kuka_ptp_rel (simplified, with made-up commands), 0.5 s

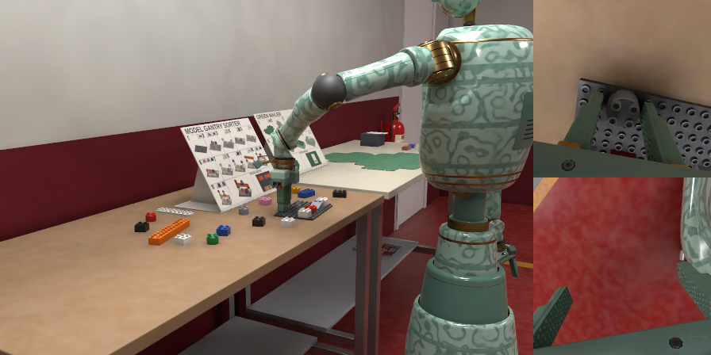R joints 7 21 -107 38 -151 28 -96, -33 -310 538, -26 -14 -96, 30 93 -21, 110. L joints 70 60 -101 85 99 -70 -116, 427 409 884, -1 1 -100, 29 -96 -1, 40. Torso joints 442. Base. Camera -641 1717 1301, 65 -74 -19, -75 -66 -1

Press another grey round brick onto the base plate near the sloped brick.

R: PTP_REL {A1 0.06, A2 0.17, A3 -0.01, A4 0.35, A5 -0.27, A6 0.16, A7 0.20}
L: PTP_REL {A1 5.29, A2 2.34, A3 -1.84, A4 5.90, A5 1.88, A6 -4.15, A7 4.30}
L: GRIP(43.1)
